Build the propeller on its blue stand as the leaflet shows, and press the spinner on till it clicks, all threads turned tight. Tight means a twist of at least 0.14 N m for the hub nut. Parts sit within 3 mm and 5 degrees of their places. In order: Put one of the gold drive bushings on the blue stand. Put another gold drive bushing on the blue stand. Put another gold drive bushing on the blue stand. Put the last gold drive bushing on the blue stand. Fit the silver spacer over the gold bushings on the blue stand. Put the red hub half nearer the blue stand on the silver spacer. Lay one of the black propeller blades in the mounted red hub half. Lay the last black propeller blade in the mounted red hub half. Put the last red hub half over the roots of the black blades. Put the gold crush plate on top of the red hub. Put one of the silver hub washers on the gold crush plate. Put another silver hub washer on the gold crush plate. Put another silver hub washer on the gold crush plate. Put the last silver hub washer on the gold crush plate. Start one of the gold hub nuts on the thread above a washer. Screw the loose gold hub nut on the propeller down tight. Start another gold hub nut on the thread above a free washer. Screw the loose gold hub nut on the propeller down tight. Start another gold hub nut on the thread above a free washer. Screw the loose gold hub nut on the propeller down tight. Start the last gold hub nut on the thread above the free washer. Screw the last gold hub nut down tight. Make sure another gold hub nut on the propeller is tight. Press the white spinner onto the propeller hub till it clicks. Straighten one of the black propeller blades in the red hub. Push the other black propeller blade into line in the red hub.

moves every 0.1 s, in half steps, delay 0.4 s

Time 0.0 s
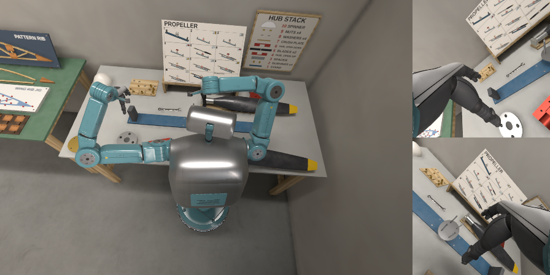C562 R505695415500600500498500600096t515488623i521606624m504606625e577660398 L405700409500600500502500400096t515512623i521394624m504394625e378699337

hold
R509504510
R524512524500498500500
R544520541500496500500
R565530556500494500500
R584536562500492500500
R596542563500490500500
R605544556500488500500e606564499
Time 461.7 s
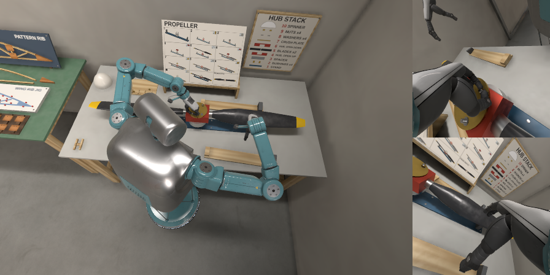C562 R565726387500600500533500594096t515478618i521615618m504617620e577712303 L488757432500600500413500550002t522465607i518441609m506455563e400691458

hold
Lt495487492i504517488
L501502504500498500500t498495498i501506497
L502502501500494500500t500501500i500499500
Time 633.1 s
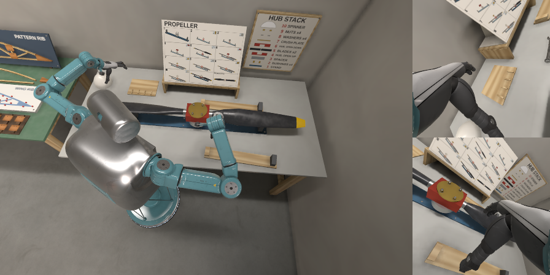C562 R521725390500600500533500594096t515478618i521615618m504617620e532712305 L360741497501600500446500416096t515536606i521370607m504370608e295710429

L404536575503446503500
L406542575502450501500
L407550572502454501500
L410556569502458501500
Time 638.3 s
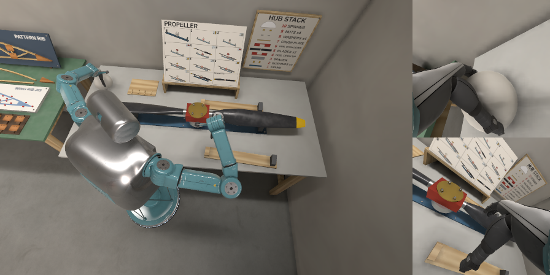C562 R521726390500600500533500594096t515478618i521615618m504617620e532712305 L309790535500600501543501410096t517524617i521390621m504389622e313711448

L522454489500504500500t498474507m501514502
L544458478500506500500
L565460468498510501500
L579460464500512500500
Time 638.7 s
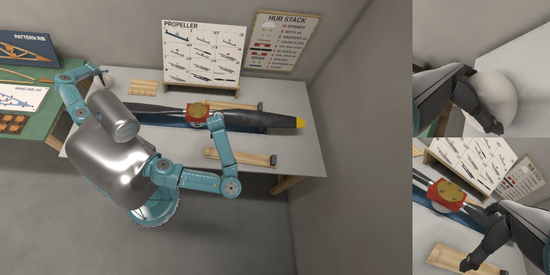C562 R521726390500600500533500594096t515478618i521615618m504617620e532712305 L309787535500600500543500410096t516523618i522390621m504389622e312709446

L583464462500514500500
L584468460498516499500t499475507
L586470459498518499500
L586472459499520498500
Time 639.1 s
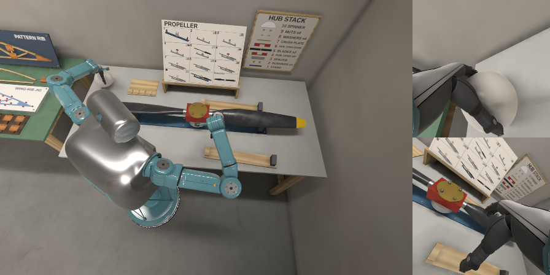C562 R521726390500600500533500594096t515478618i521615618m504617620e532712305 L318778531500600500538500408096t515524617i522391622m504390622e306707442

L586472459500520500500
L585472458498522501500
L586474459498522501500t499476506i498525505m501514502
L586474459499524498500
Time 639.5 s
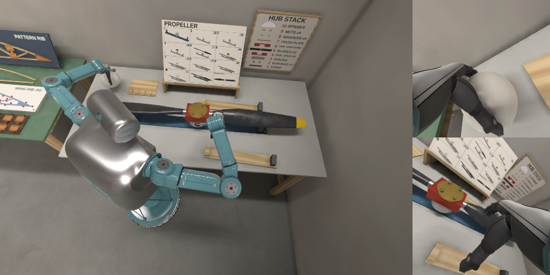C562 R521726390500600500533500594096t515478618i521615618m504617620e532712305 L336771522500600500527500404096t515524617i522391622m504390623e303706439

L586474459499524498500e515486516
L585474458498524501500e519482521
L586474459498526501500t499478506i498526505e523484522
L586478459498526501500e526486524
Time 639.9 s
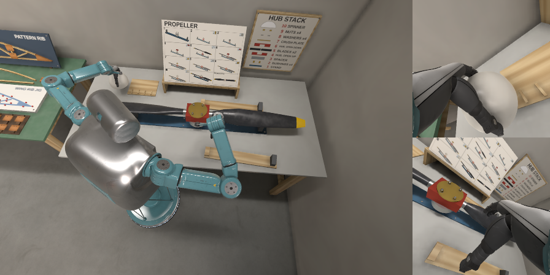C562 R521726390500600500533500594096t515478618i521615618m504617620e532712305 L355765514499600500512500401096t515524617i522391622m504390623e304706440

L586476459499526498500e530484524
L585476458499526498500e535482525
L585476458500526500500
L586476459500528500500
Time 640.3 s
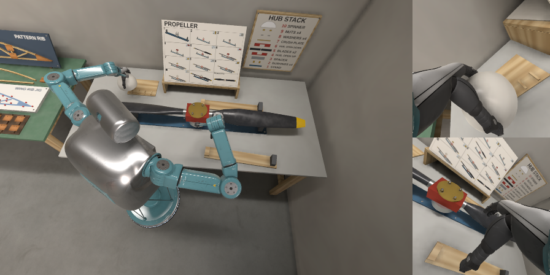C562 R521726390500600500533500594096t515478618i521615618m504617620e532712305 L373759505499600500493500400096t515524617i522391622m504390623e308703444

L586478459500528500500t499479505m501515502
L586478459499526498500
L585478458498526499500e556474525
L586478459500528500500e557472522
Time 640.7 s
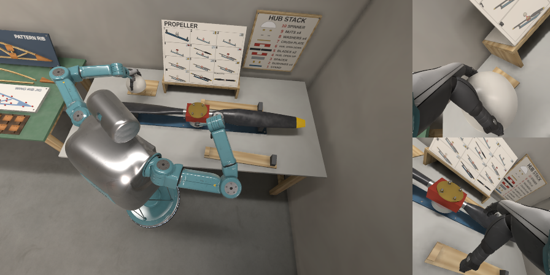C562 R521725390500600500533500594096t515478618i521615618m504617620e532712305 L392754496500600500474500403096t515524617i522391622m504390623e316699449

L588478459500528500500e563476521
L588478459500526500500e567480520
L586478459499524498500t498480506i498527505m501516503e567482515
L585480458499524498500e566482511
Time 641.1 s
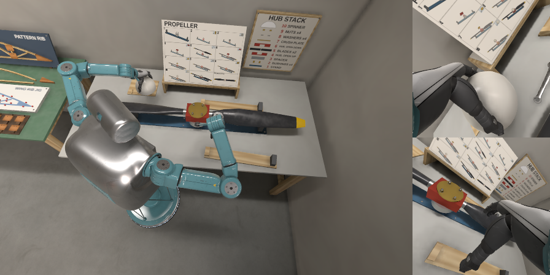C562 R521726390500600500533500594096t515478618i521615618m504617620e532712305 L411750487500600500455499411096t516523617i522391622m504390623e327695455

L585480458500524500500e569482508
L586480459500524500500e575484505
L588480459499524498500e571486501
L587482457499522498500
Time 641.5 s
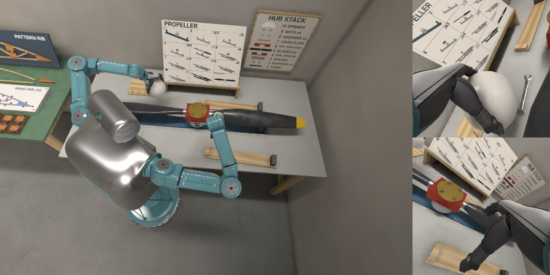C562 R521726390500600500533500594096t515478618i521615618m504617620e532712305 L430745478499600500438500421096t516524617i521391622m504390623e341690459

L585484458500520500500
L587484457500520500500
L588486459499518498500e579492485
L588486459501516498500
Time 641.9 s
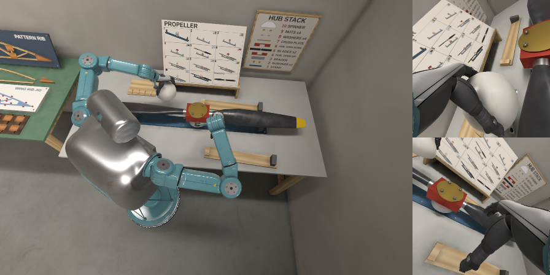C562 R521726390500600500533500594096t515478618i521615618m504617620e532712305 L449741469499600500425499434096t516525617i521393623m504391624e357686460

L585488458502516499500
L585496458500514500500
L582502461499512498500
L564512470501508498500
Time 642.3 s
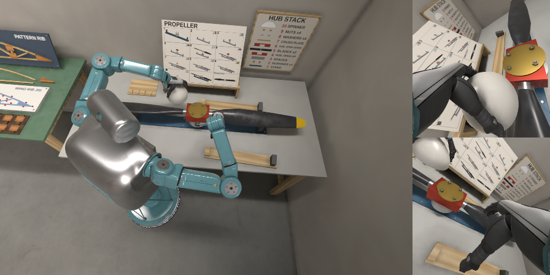C562 R521726390500600500533500594096t515478618i521615618m504617620e532712305 L468738460499600499416499445096t516525617i521393623m504391624e375685458

L540518480501506498500e537510483
L518514490e516502491
hold
hold
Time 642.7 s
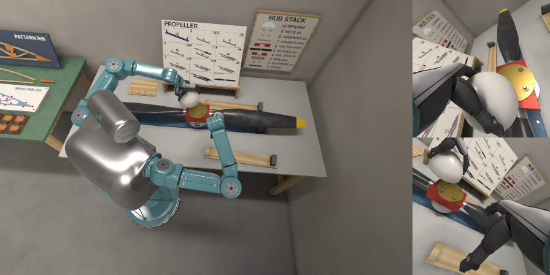C562 R521726390500600500533500594096t515478618i521615618m504617620e532712305 L486737451499600499411499455096t516525617i521393623m504391624e392686452

hold
hold
hold
L498498501
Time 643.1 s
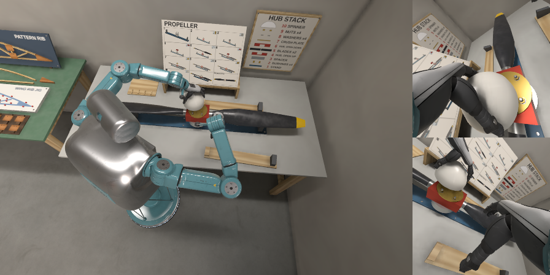C562 R521726390500600500533500594096t515478618i521615618m504617620e532712305 L492739448500600500410500457096t516525617i521393623m504391624e397688450

hold
Li498527504
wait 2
L512500484
L526504467
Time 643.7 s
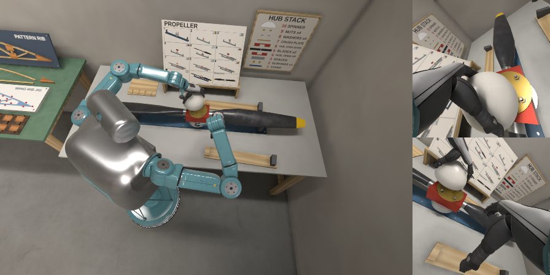C562 R521726390500600500533500594096t515478618i521615618m504617620e532712305 L491739449500600500410500457096t516525617i521393623m504391624e397688450

L531512457499500498500
L530518460
L518524478
L506530492
L500528500
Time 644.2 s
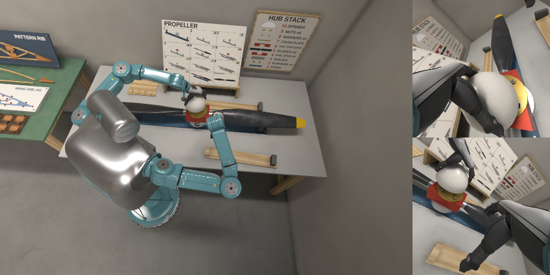C562 R521726390500600500533500594096t515478618i521615618m504617620e532712305 L495740444500600500410500457096t516525617i521393623m504391624e400688448

L500520500
L500510500
hold
hold
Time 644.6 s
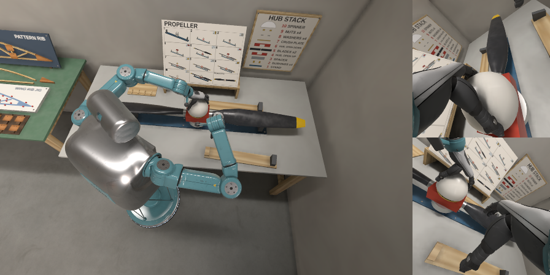C562 R521726390500600500533500594096t515478618i521615618m504617620e532712305 L498746440501600500410500457096t516525617i521393623m504391624e404691446

L500504500
L500510500
L500514500
L500518500
L500524500e502506499
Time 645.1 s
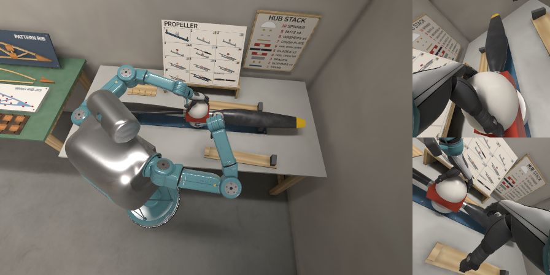C562 R521726390500600500533500594096t515478618i521615618m504617620e532712305 L498748440501600500410501457096t516525617i521393623m504391624e404692446

L500528500e502506499
Lt501466508i499521503m500511500
hold
hold
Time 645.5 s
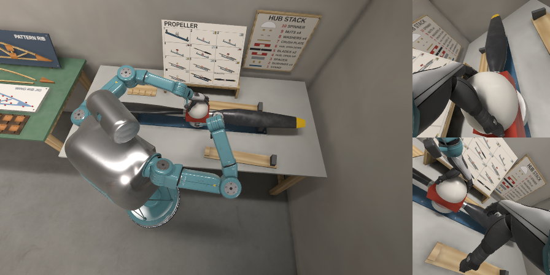C562 R521725390500600500533500594096t515478618i521615618m504617620e532712305 L498749440502600500410502457096t515525617i521393623m504391624e404693446

hold
L501516502
L502506501
L503498503
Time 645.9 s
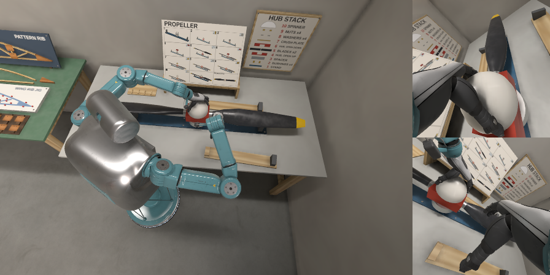C562 R520725390500600500533500594096t515478618i521615618m504617620e532712305 L498749440502600500410502457096t515525617i521392622m504391623e404693446

L502490501
L502490501
hold
hold
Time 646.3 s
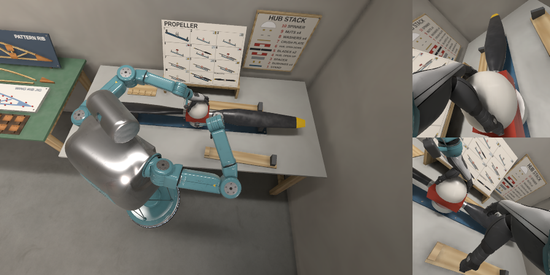C562 R521726390500600500533500594096t515478618i521615618m504617620e532712305 L498749440501600500410501457096t516523618i521391621m503389622e404692446

Lt501482506i499512504m500507502
Lt500501500i500501500m500501500
Lt500501499i500499499m500499499
Lt499501498i500498498m500498498
Lt499502498i500496498m500496498
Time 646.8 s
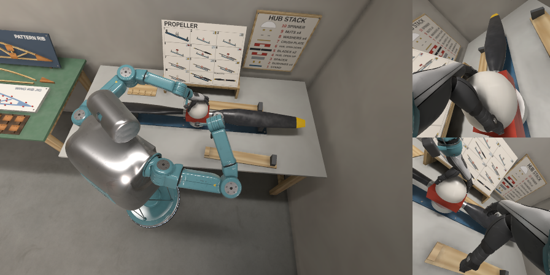C562 R521725390500600500533500594096t515478618i521615618m504617620e532712306 L498748440501600500410500457096t516523618i521390621m504389622e404692446

Lt499503498i500496498m500496498
Lt499507495i500490494m500491494
Lt497510491i500485489m500488491
Lt499508492i500486490m501488491
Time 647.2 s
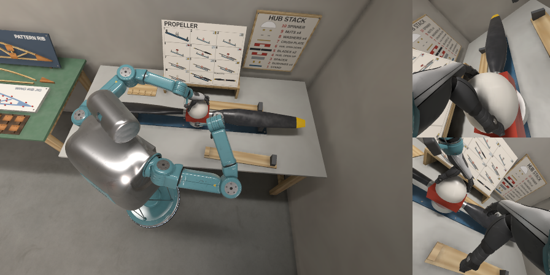C562 R521726390500600500533500594096t515478618i521615618m504617620e532712305 L498747440501600500410501457096t517525617i522389620m503388621e404692446

Lt500504495i500491493m501491493
Lt501502498
Lt500501499m500497498
hold
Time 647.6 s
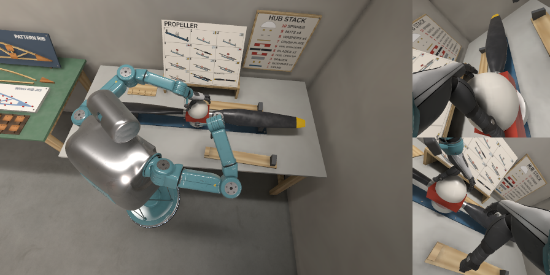C562 R521726390500600500533500594096t515478618i521615618m504617620e532712305 L498747440501600500410501457096t515534610i522376612m503377614e404692446

hold
L500484500
L500464500
L501446502
L500436500e498468492
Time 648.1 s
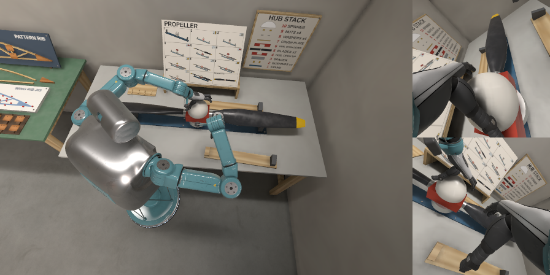C562 R521726390500600500533500594096t515478618i521615618m504617620e532712305 L498747440501600500410501457096t515537606i522370607m504370608e404692446

L500434500e499464490
L502434499e499468490
L500446500e502478491
L500460500e500480492
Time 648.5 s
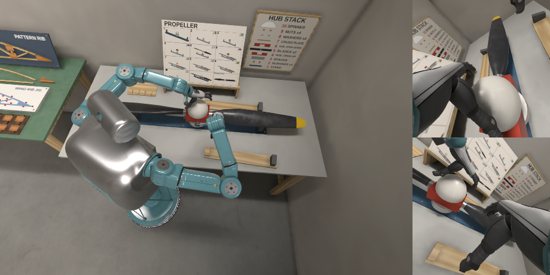C562 R521726390500600500533500594096t515478618i521615618m504617620e532712305 L498741440501600500410501457096t515537606i522370607m504370608e404689446

L500480500e501492496
Le499496498
hold
hold
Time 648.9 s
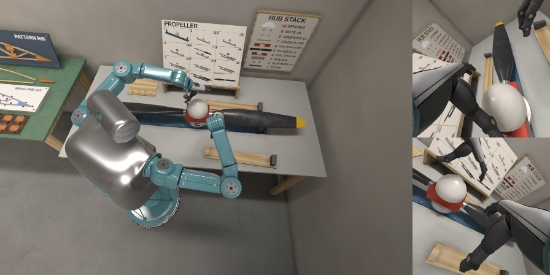C562 R521725390500600500533500594096t515478618i521615618m504617620e532712305 L498727440501600500410501457096t515537606i522370607m504370608e403682443

hold
hold
hold
hold
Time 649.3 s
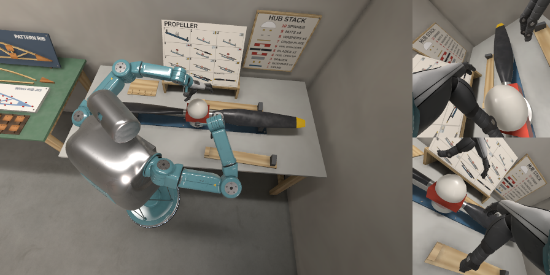C562 R521726390500600500533500594096t515478618i521615618m504617620e532712306 L498724440501600500410501457096t515537606i522370607m504370608e403681443

hold
B501497503
B502489511
L504502499 B503478522
L506502498 B505466533
B508456543
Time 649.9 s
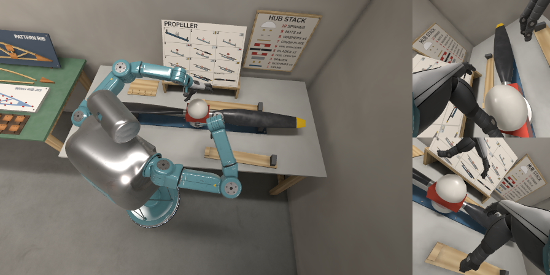C562 R521726390500600500533500594096t515478618i521615618m504617620e532712305 L498724440501600500410501457096t515537606i522370607m504370608e403681443

B510449552
B511443558
B512440561
B512438563
